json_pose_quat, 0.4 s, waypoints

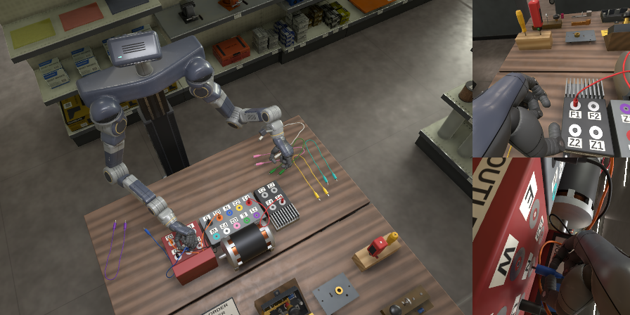R 607 -159 80, 79 -35 -50, 44 90 6, 1, tips 17 34 106, 18 57 108, 6 45 63, -10 43 56, -22 42 51. L 498 361 203, 20 -41 -89, -90 -43 -1, 14, tips 17 -26 107, 17 -68 108, 6 -43 74, -10 -40 66, -21 -39 59. Base. Camera 1181 -140 1587, -50 22 -84, 48 88 -5
{"right": {"position": [0.607, -0.159, 0.080], "rotation": [0.494, 0.208, 0.840, -0.087], "gripper": 0.001, "thumb": [0.017, 0.034, 0.106], "index": [0.018, 0.057, 0.108], "middle": [0.006, 0.045, 0.063], "ring": [-0.010, 0.043, 0.056], "little": [-0.022, 0.042, 0.051]}, "left": {"position": [0.498, 0.361, 0.203], "rotation": [0.123, 0.821, -0.521, 0.199], "gripper": 0.014, "thumb": [0.017, -0.026, 0.107], "index": [0.017, -0.068, 0.108], "middle": [0.006, -0.043, 0.074], "ring": [-0.010, -0.040, 0.066], "little": [-0.021, -0.039, 0.059]}, "base": [0.000, 0.000, 0.000]}

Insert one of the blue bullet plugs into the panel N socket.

{"right": {"position": [0.606, -0.160, 0.075], "rotation": [0.490, 0.207, 0.842, -0.091], "gripper": 0.000, "thumb": [0.020, 0.055, 0.095], "index": [0.022, 0.038, 0.095], "ring": [-0.010, 0.042, 0.056], "little": [-0.021, 0.041, 0.051]}, "left": {"position": [0.499, 0.361, 0.202], "rotation": [0.123, 0.821, -0.521, 0.198], "gripper": 0.015, "ring": [-0.010, -0.041, 0.066], "little": [-0.022, -0.039, 0.059]}}
